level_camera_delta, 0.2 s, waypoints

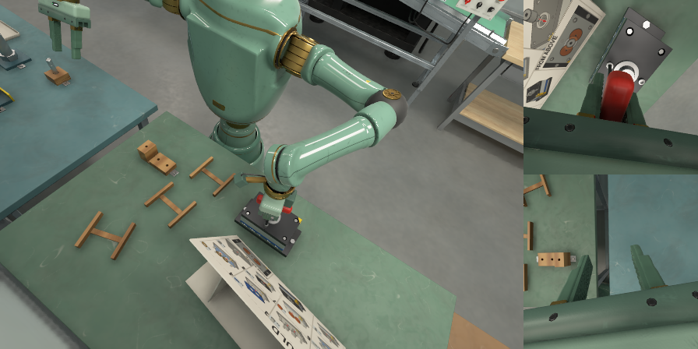R -463 487 671, -18 88 -43, -92 0 39, 51. L 107 616 295, 0 100 0, 30 0 95, 20. Base. Camera 798, 12 83 55, 99 -14 0

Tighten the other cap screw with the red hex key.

R500500500 L501501502501557501481 B500500500
